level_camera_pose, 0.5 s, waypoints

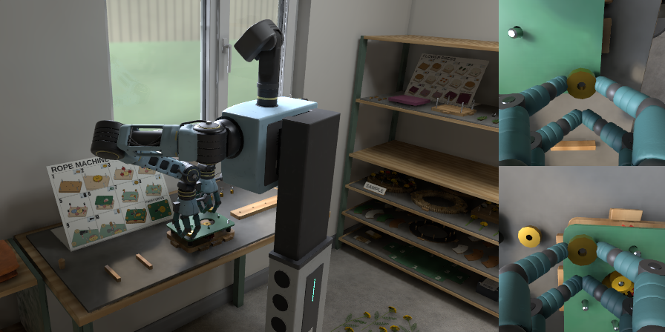R -134 742 1538, 1 100 0, 71 -1 -70, 21, tips 18 -18 130, 19 19 131, -19 6 126, -19 -5 126. L -187 741 1341, -2 100 -3, 65 0 -76, 21, tips 18 18 130, 19 -19 131, -19 -5 126, -19 6 126. Base. Camera 820, 1 34 94, 100 -4 0
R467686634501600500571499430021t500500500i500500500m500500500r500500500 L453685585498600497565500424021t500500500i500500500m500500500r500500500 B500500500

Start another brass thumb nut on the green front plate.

R466686639500600500466500406006t500517494i500469485m500487493r500513493 L452686590497600501458499409006t500481493i500529486m500513493r500487493
